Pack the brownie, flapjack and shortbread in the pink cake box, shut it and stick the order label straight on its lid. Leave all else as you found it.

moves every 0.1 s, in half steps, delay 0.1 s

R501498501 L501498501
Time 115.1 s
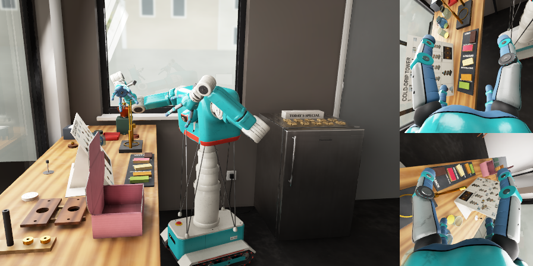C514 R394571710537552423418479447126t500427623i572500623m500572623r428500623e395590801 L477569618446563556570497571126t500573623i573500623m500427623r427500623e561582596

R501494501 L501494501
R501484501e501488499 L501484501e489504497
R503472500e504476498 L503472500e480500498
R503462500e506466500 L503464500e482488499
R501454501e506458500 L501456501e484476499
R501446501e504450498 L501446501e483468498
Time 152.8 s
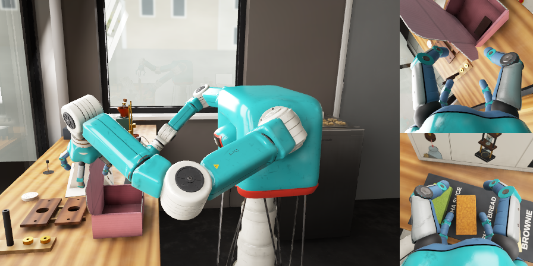C514 R430633604438573473519548586082t500452623i547500623m500548623r452500623e506556662 L425580458481582554598517510083t500548623i548500623m500452623r452500623e493569403

hold
hold
R501496501
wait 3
Rt500508500i492500500m500491500r508500500
R501498501t500512500i488500500m500488500r512500500e496494499
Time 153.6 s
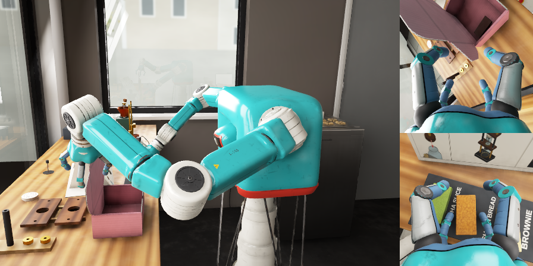C514 R430633604437573473519548586082t500453623i547500623m500548623r452500623e506556662 L425580458481582554598517510083t500548623i548500623m500452623r452500623e493569403

R503500500t500511500r512500500e494496497
R500500500t500504499i494500499r506500499e494498497
R500502500t500504499i494500499m500494499r506500499e496498499
R501502501t500504499i494500499m500493499r506500499e496498499
Rm500494499e493498496
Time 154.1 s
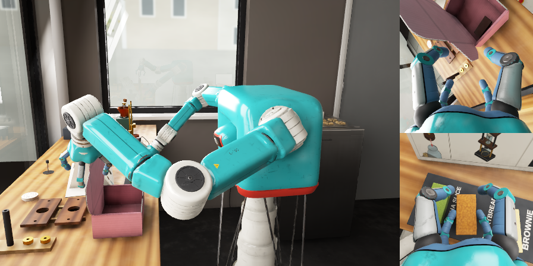C514 R429633604437573473519548586059t500465623i534500623m500536623r463500623e505555662 L425580458481582554598517510083t500548623i548500623m500452623r452500623e494569403

R503500500
R501500499t500498501i503500501m500500501r501500501
Ri504500501
hold
R500496500m500498500r502500500
R501478501
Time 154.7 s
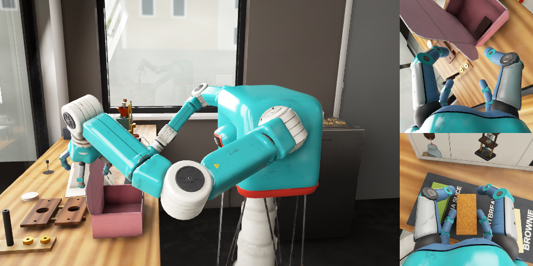C514 R430634604437573473519548586059t500465623i534500623m500537624r464500624e504554662 L425580458481582554598517510083t500548623i548500623m500452623r452500623e494569403

R501454499
R501422493m500497499
R501404479500502500500r503500499
R502420443500506500500m500496499
R504450404500510500500
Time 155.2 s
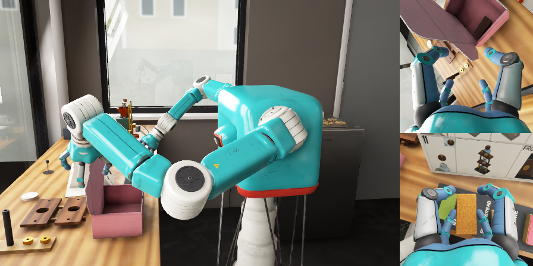C514 R430616599437573474521548585058t500465623i535500623m500537623r464500623e504544662 L425580458481582554598517510083t500548623i548500623m500452623r452500623e494569403

R502470383499514501500
R503476378499514501500m500496499r504500499
R504480377500514500500
R504480377500514500500m500495499
R503482378500514500500r504500499
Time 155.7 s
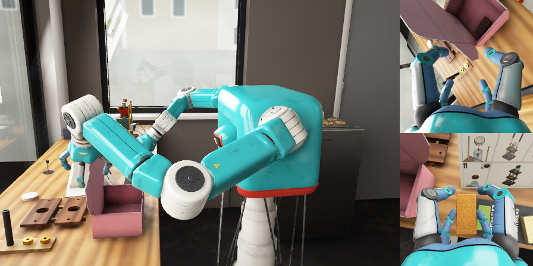C514 R430610566434573482531548582058t500465623i535500623m500536623r464500623e481560645 L425580458481582554598517510083t500548623i548500623m500452623r452500623e494569403

R503486378501514501500
R503490375501512501500
R502494377500508500500
R502496377500506500500r505500499
R502500380m500495499
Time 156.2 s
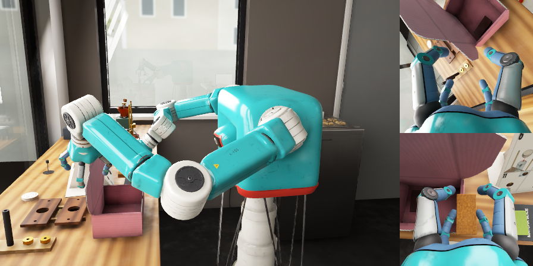C514 R430609534433573489539548579058t500465623i535500623m500536623r464500623e462569611 L425580458481582554598517510083t500548623i548500623m500452623r452500623e494569403

R502502383500502500500
R499502394499502501500m500494500
R501500418499502501500
R502500446
R502498474500500500500m500494499
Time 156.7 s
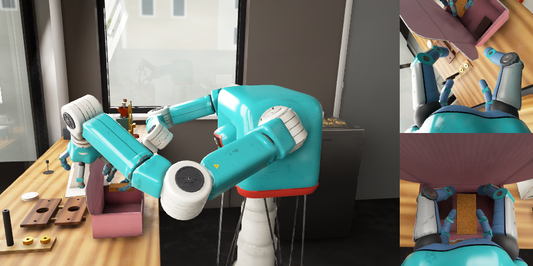C514 R430610510432573490541548578057t500465623i535500623m500536624r464500623e459571588 L425580458481582554598517510083t500548623i548500623m500452623r452500623e494569403

R501496493
hold
Rr506500500
hold
R501500501m500495498
R499514499r506500499
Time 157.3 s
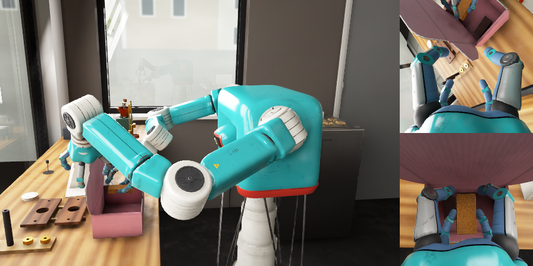C514 R430610508432573490541548578057t500465623i535500623m500535624r464500624e459571585 L425580458481582554598517510083t500548623i548500623m500452623r452500623e494569403

R494530500
R490552499
R487572499
R489578500r506500498
R492572500
